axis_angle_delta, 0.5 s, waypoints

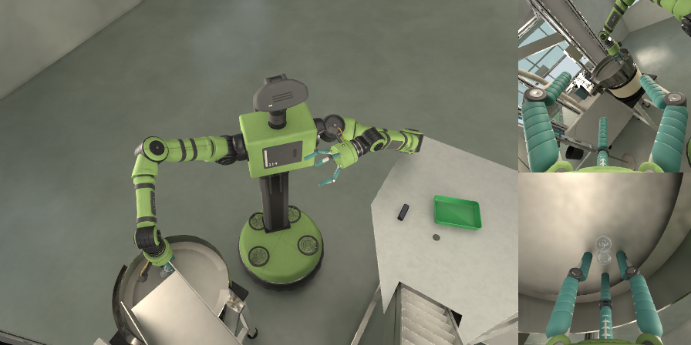R 421 -495 -23, -1 -1 -100, -8 -100 1, 42. L 316 56 220, 24 -97 -10, -96 -22 -17, 102. Camera 943 -189 1160, -57 6 -82, 20 98 -7

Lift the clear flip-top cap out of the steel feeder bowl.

right position: 0.0 0.0 0.1; gripper: 2.4
left position: 0.0 0.0 0.0
